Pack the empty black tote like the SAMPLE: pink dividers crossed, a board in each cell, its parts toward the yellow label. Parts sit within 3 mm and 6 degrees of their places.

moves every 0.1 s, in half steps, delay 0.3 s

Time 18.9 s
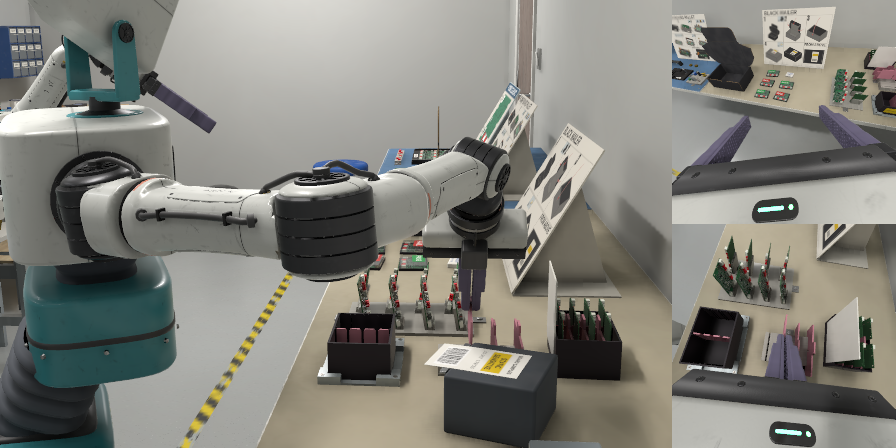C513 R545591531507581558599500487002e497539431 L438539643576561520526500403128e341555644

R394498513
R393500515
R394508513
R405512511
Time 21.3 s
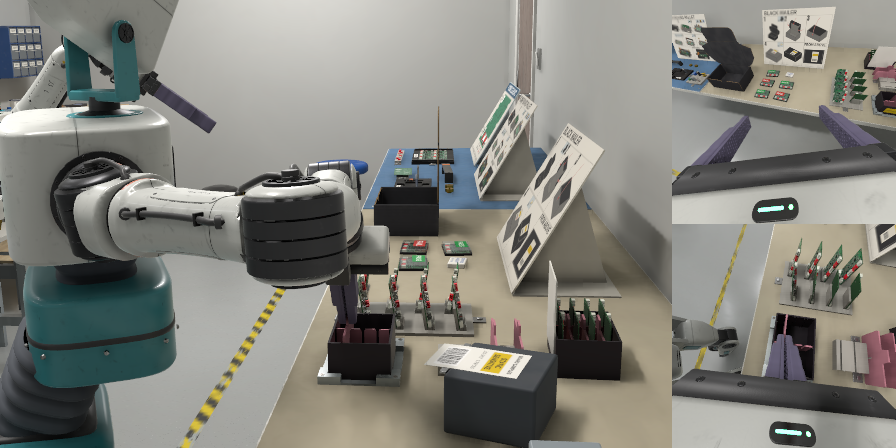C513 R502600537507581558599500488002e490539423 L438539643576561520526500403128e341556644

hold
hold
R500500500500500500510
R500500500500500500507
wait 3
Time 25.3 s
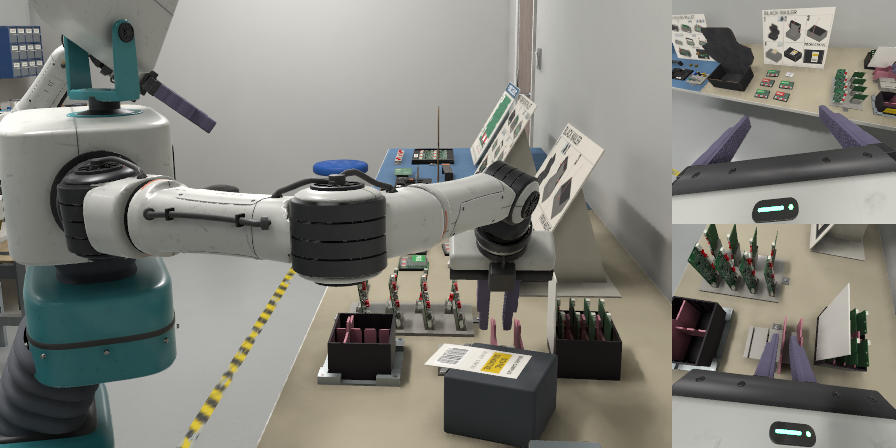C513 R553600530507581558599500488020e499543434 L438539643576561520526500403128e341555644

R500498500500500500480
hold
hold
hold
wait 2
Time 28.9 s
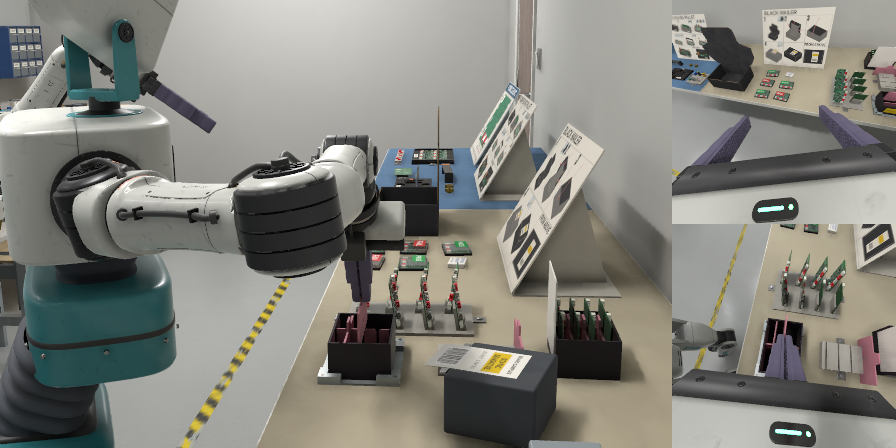C513 R507591536507581558599500488002e489537422 L438539643576561520526500403128e341555644

R500530500
R500526500
R500518500
R502510499
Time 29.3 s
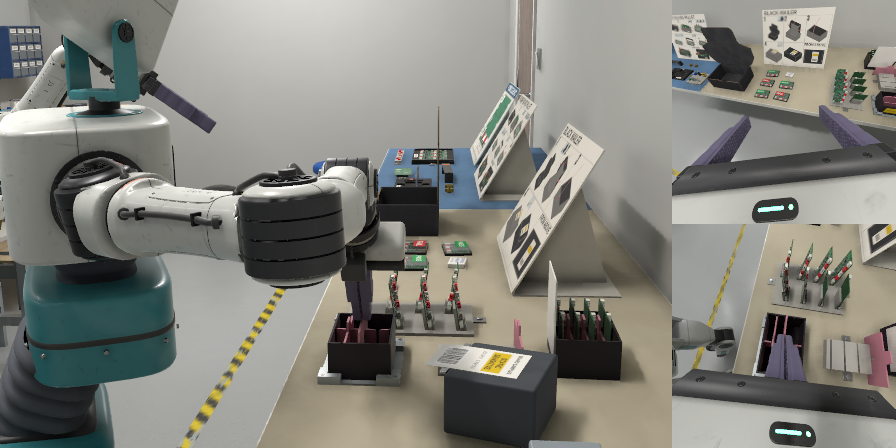C513 R507598536507581558599500488002e490539422 L438539643576561520526500403128e341555644

R500506500
hold
hold
R500500500
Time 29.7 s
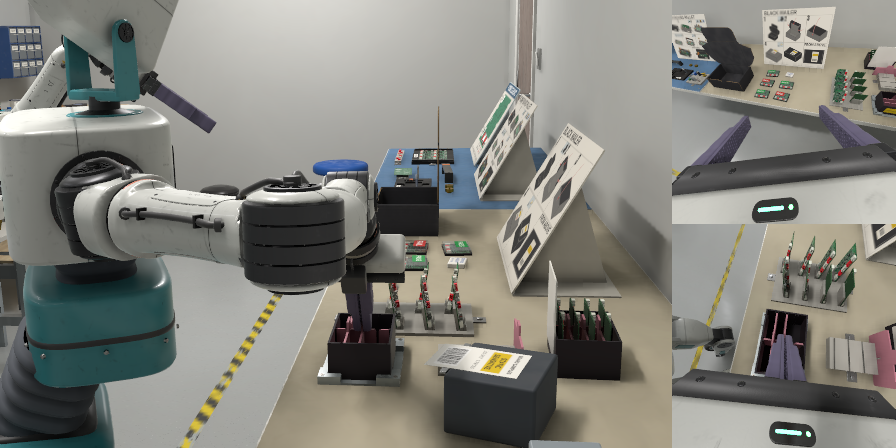C513 R507601536507581558599500488002e490541423 L438539643576561520526500403128e341555644

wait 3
R500500500500500500510
R500500500500500500507
hold
hold
R500498500
R500488500
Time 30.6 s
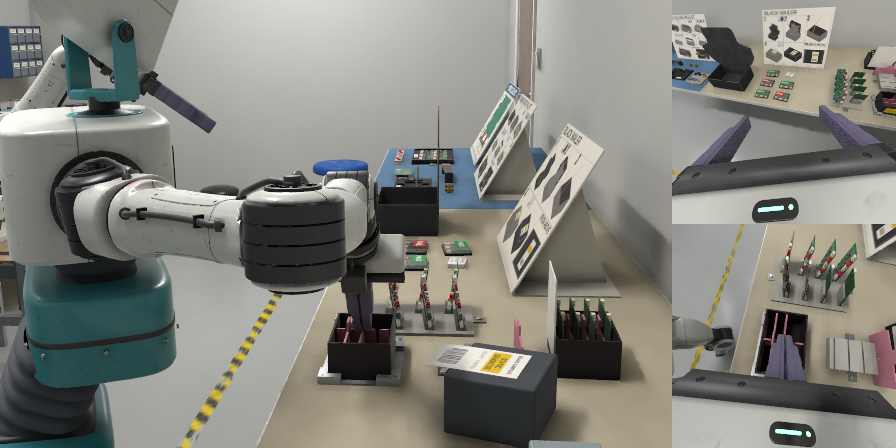C513 R507601536507581558599500488002e490541423 L438539643576561520526500403128e341555644

R503474500500500500512
R507460500
R522458497
R549476493
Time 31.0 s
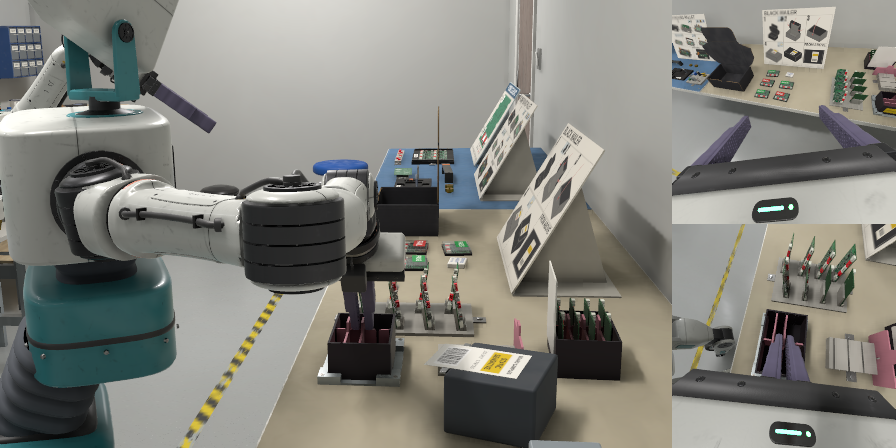C513 R507600536507581558599500488008e490540423 L438539643576561520526500403128e341555644

R575490491
R591500490
R600500488
R601500487e521500522
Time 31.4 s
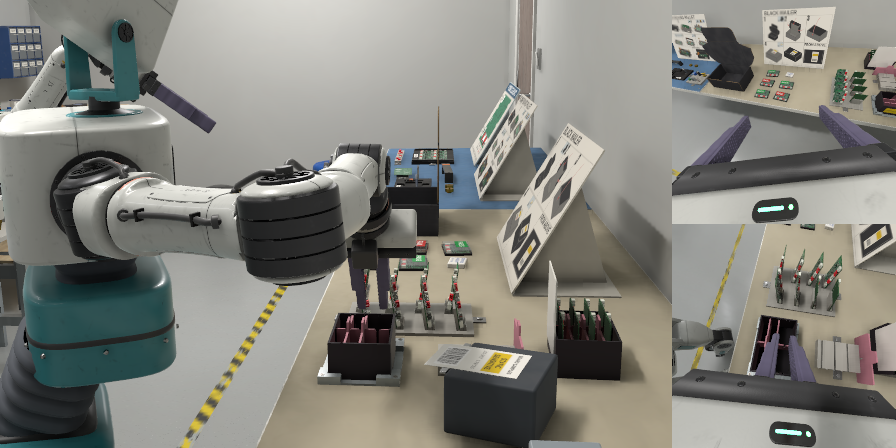C513 R512593535507581558599500488020e490539423 L438539643576561520526500403128e341555644

R601500487e524494530
R601500487
R600500488
R592500489
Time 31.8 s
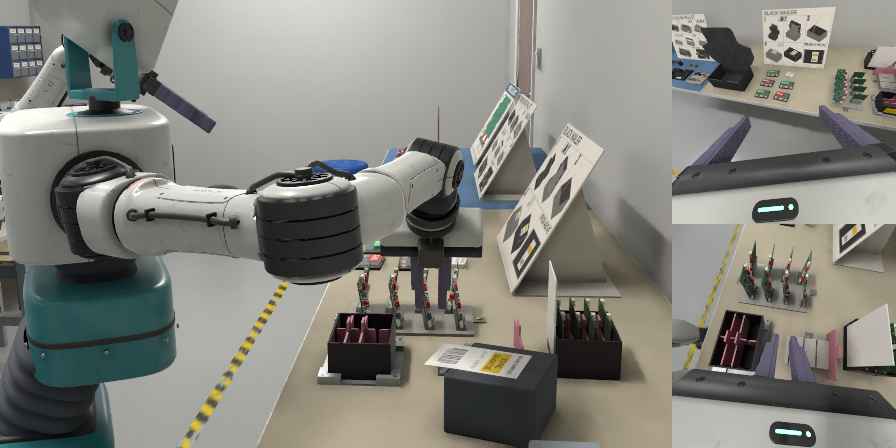C513 R534593533506581558599501489020e494539427 L438539643576561520526500403128e341555644

R574504490
R545508495
R522510497
R509510499
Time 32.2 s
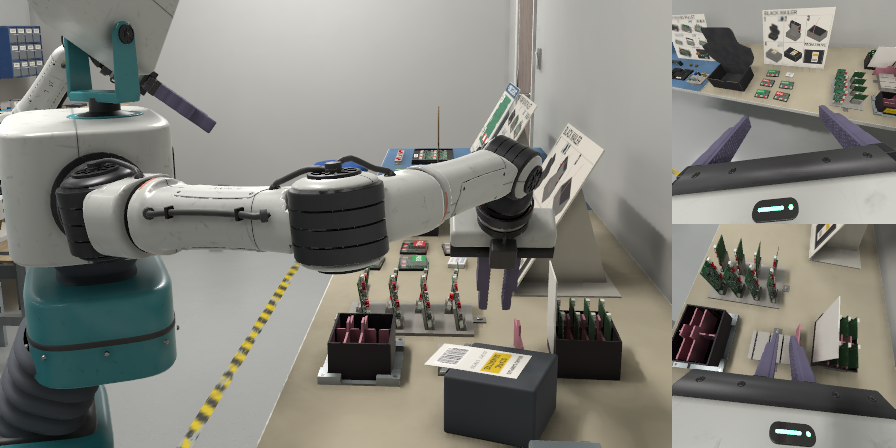C513 R555593530506581558599501489020e500540436 L438539643576561520526500403128e341556645

R502510499
hold
hold
hold
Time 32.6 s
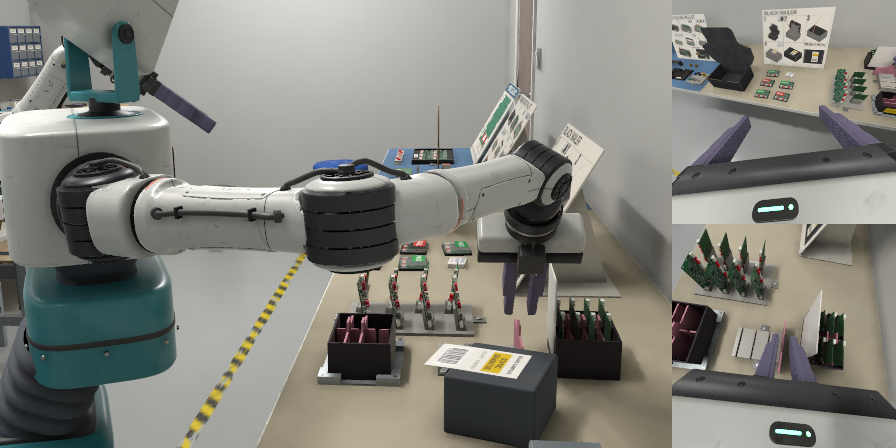C513 R562594529506581558599500489020e502541439 L438539643576561520526500403128e341556645

R500504500
R500510500
R500522500
R500528500
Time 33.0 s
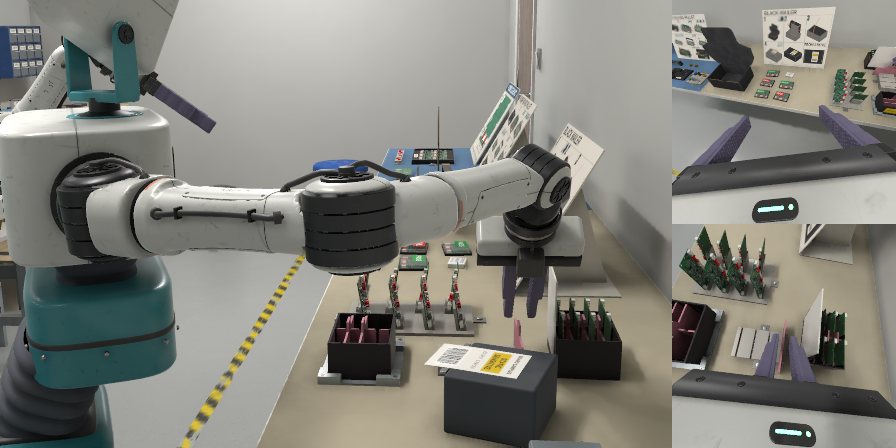C513 R562595529507581558599500489020e502541439 L438539643576561520526500403128e341556645

R500524500
R500516500
hold
hold
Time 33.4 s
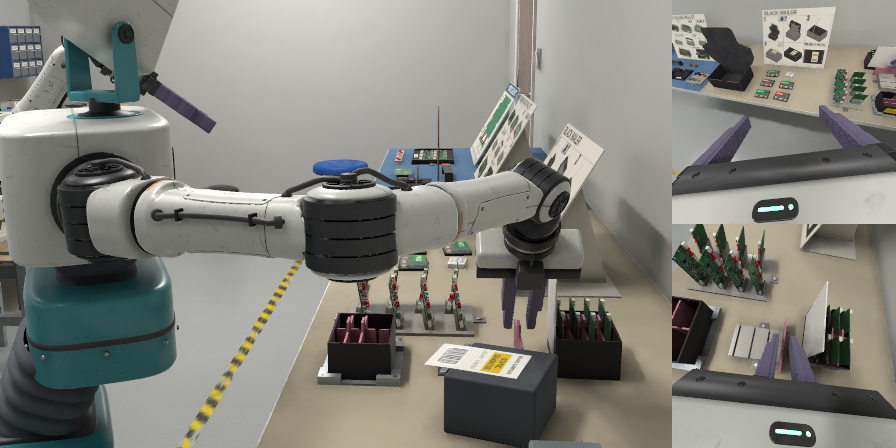C513 R561600529507581558599500488020e502543439 L438539643576561520526500403128e341556645

R500500500500500500480
hold
hold
hold
hold
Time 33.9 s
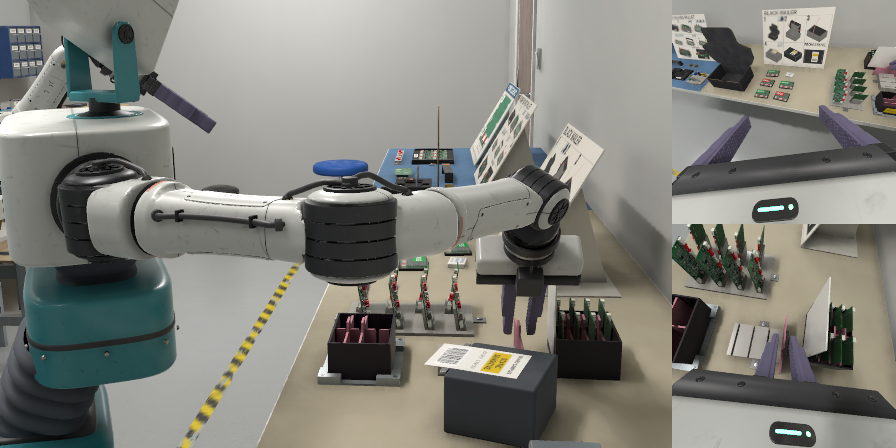C513 R561602529507581558599500488020e502544439 L438539643576561520526500403128e341556645

hold
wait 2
R500490500
R500474500
R500450500
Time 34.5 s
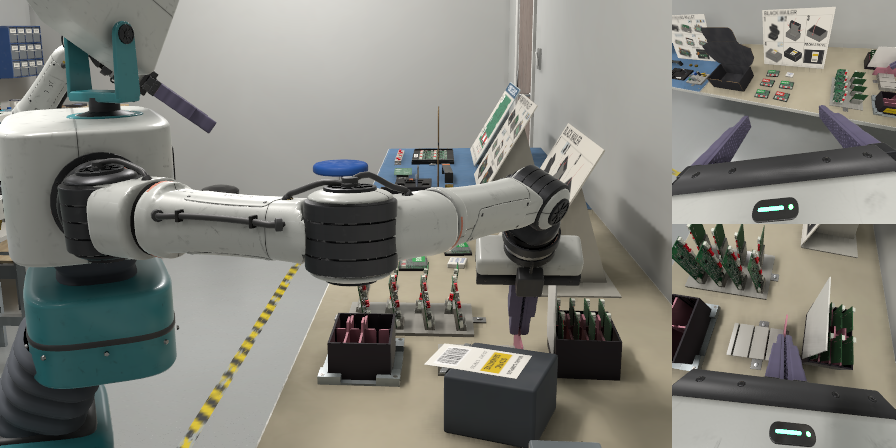C513 R561602529507581558599500488002e502544439 L438539643576561520526500403128e341556645

R497432500
R486434500
R469446505e491474487
R441470507e479478471
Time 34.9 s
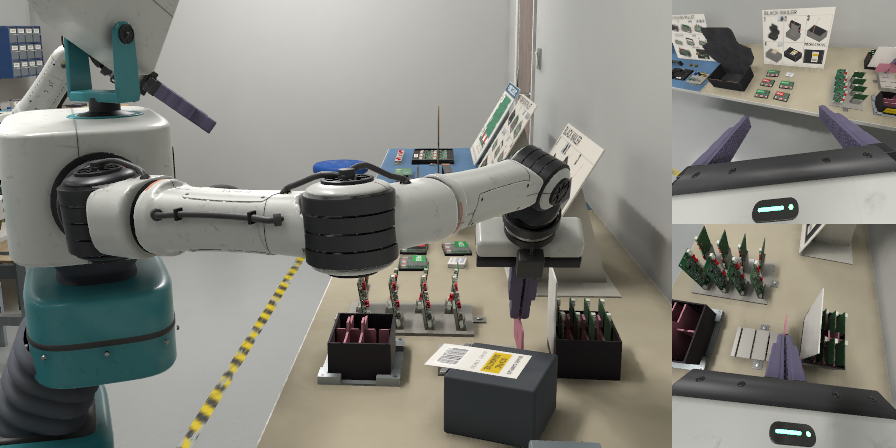C513 R561594529507581558599500488002e502542438 L438539643576561520526500403128e341556645

R415490511
R402500513
R399500513
R397500514
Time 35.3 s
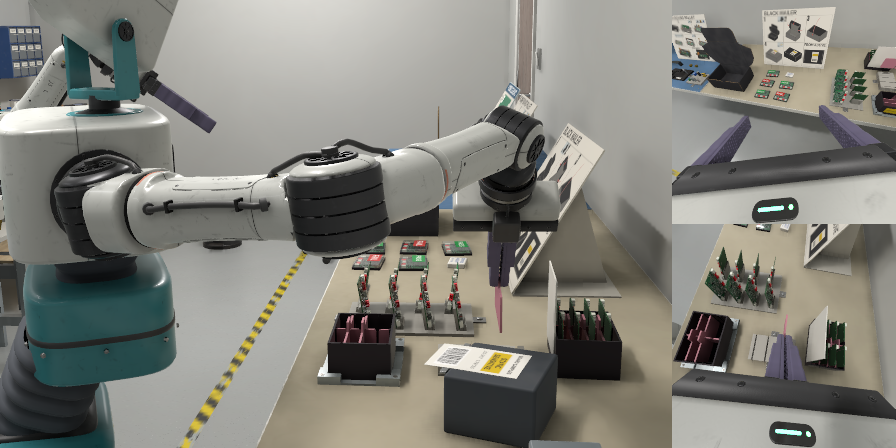C513 R552584530507581558599499488002e499536435 L438539643576561520526500403128e341555644

R397502514
R403506512
R412512511
R440514508
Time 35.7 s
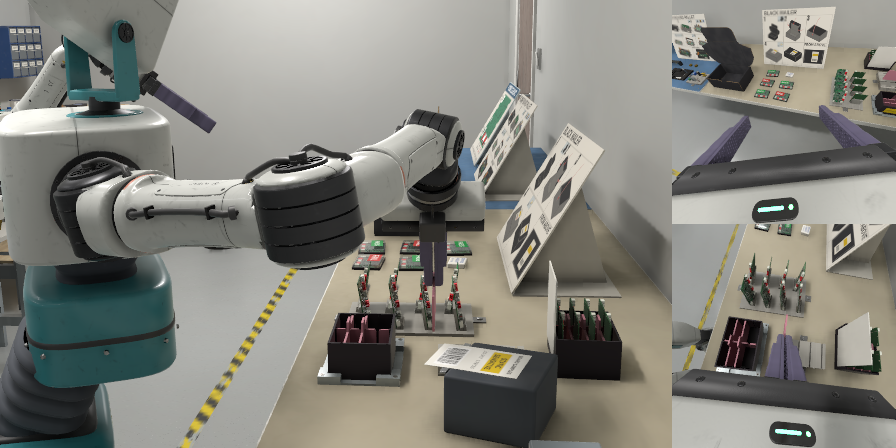C513 R529584533508581558599499488002e493536427 L438539643576561520526500403128e341555644

R467512506
R487508502e498496497
R497502500
hold
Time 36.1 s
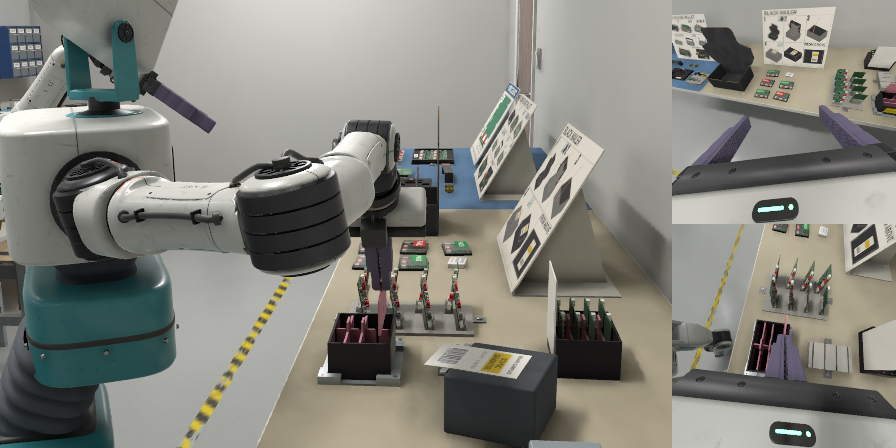C513 R513586535507581558599500488002e490537423 L438539643576561520526500403128e341555644

hold
R500502500
R500508500
R500518500
R499524498
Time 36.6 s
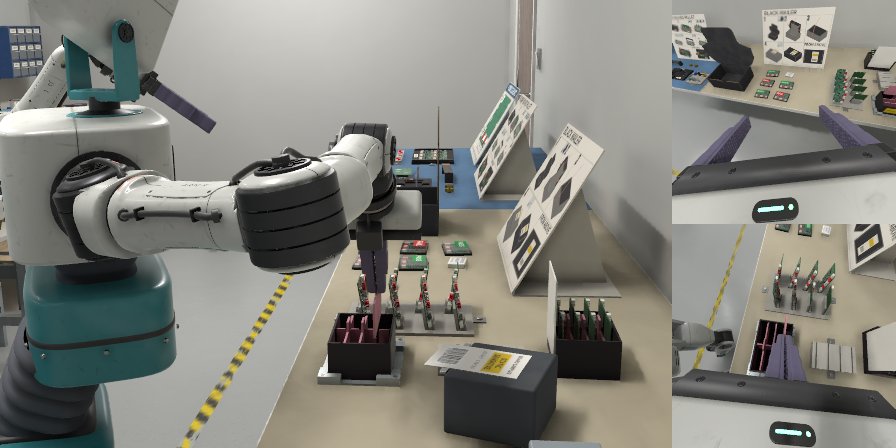C513 R512587535507581558599500488002e490536423 L438539643576561520526500403128e341555644

R499528498
R502530499
R500532500
R500530500
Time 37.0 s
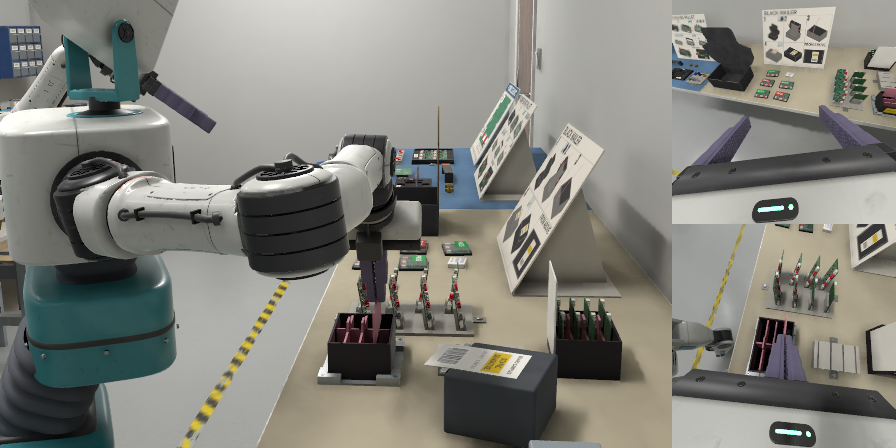C513 R512591535507581558599500489002e490537423 L438539643576561520526500403128e341555644

R500528500
R500528500
R500520500
R500510500
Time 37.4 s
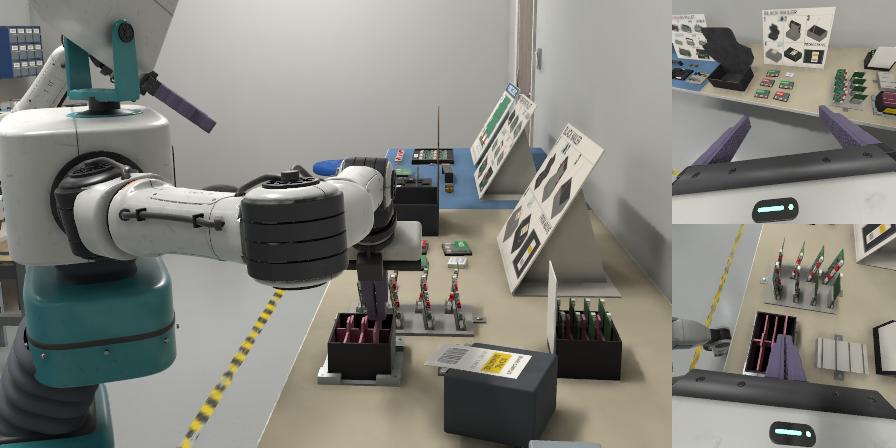C513 R512598535507581558599500489002e490540423 L438539643576561520526500403128e341555644

hold
hold
R500502500500500500510
R500502500500500500507
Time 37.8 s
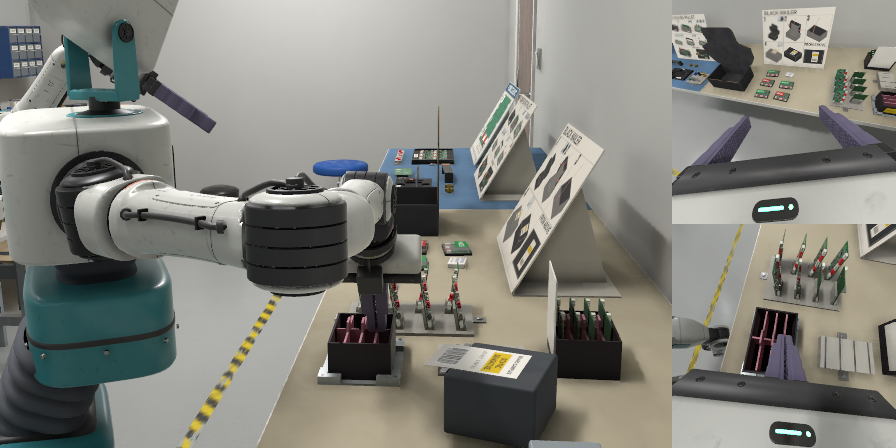C513 R512602535507581558599500488002e490541423 L438539643576561520526500403128e341555644

hold
hold
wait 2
R500494500
R500484500
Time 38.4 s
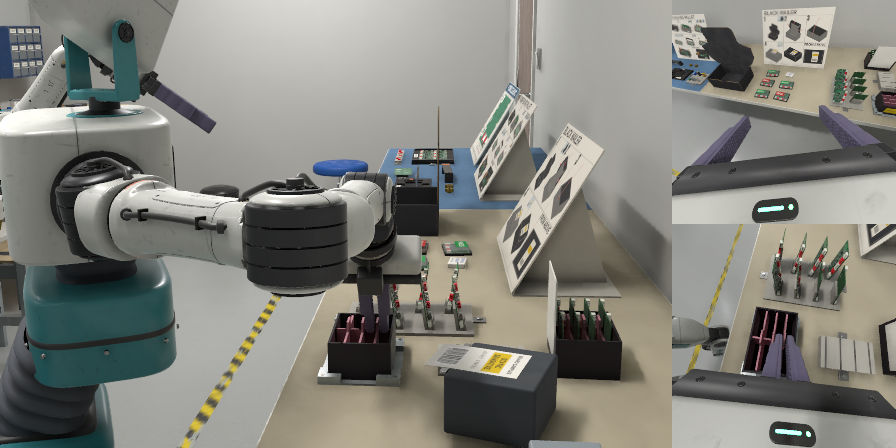C513 R512602535507581558599500488008e490541423 L438539643576561520526500403128e341556644

R500464500500500500512
R500442500e497478500
R501442512e506472508
R499460533500500503500
